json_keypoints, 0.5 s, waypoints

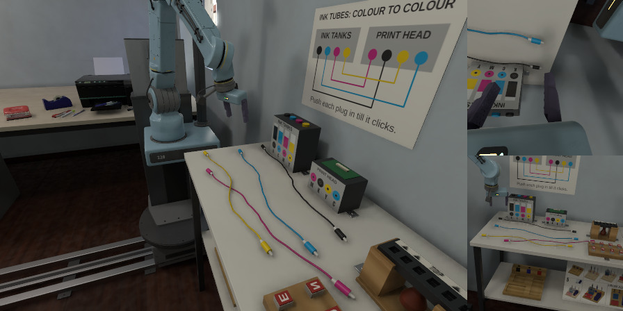R 362 196 157, -10 22 -97, -91 -41 0, 70. Camera 1091 -53 388, -84 30 -46, 33 94 2
{"arm": {"points": [373.4, 169.2, 273.3, 403.1, 214.5, 157.1, 320.5, 177.8, 156.8]}}

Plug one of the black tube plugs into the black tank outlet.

{"arm": {"points": [326.9, 246.9, 239.9, 365.0, 274.9, 120.7, 311.3, 202.2, 120.7]}}
